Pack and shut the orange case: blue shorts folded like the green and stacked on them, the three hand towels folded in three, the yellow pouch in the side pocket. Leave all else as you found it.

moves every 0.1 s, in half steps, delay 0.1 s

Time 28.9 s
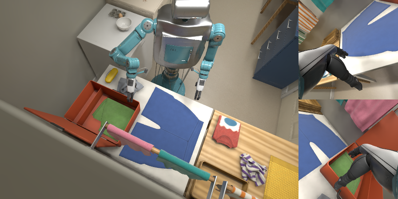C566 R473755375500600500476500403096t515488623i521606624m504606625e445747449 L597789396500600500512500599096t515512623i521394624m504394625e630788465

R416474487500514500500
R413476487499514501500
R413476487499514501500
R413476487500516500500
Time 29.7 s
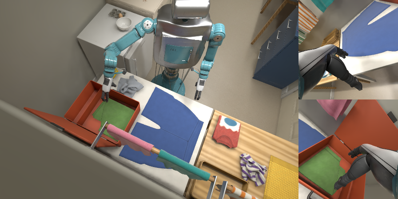C566 R439745370501600500458500409096t515488623i521606624m504606625e439738451 L597789396500600500512500599096t515512623i521394624m504394625e630788465

hold
hold
hold
B501504496
B503515486
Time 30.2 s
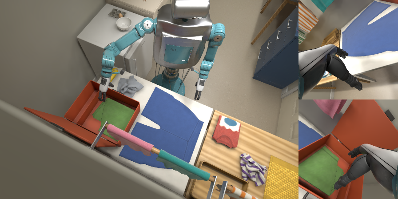C566 R438745370500600500457500410096t515488623i521606624m504606625e439737452 L597789396500600500512500599096t515512623i521394624m504394625e630788465

B505529472
B508542459
B511551450
B513557445
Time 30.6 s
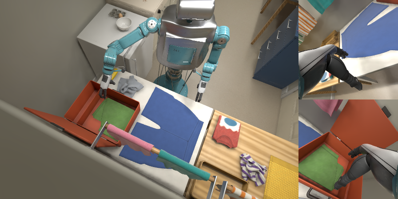C566 R440745378500600499449500414096t515488623i521606624m504606625e451737461 L601789389500600500521500598096t515512623i521394624m504394625e642788452

B513559443
B512556445
B511550451
B509540460
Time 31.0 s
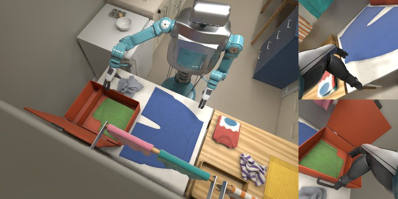C566 R447745391500600499435500424096t515488623i521606624m504606625e470737471 L607789375500600500537500593096t515512623i521394624m504394625e658788431

R497502500 B506527473
B503513487
hold
hold
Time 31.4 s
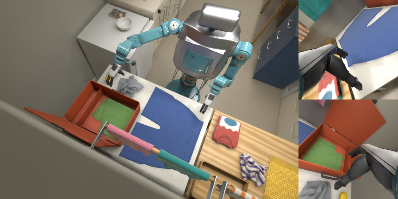C566 R450745396500600500430500429096t515488623i521606624m504606625e477737473 L608789369500600500544500590096t515512623i521394624m504394625e662788423

hold
hold
hold
hold
